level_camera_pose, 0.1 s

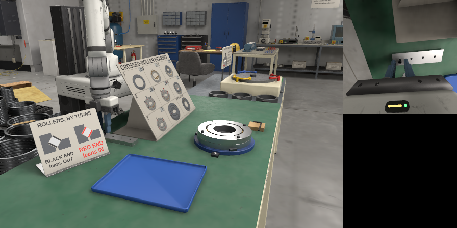R -244 349 894, 0 100 0, 91 0 -41, 22. Base. Camera 389, 0 31 95, 100 1 0
R439587474500600500591500459022 B500500500

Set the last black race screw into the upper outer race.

R439587474500600500591500459000
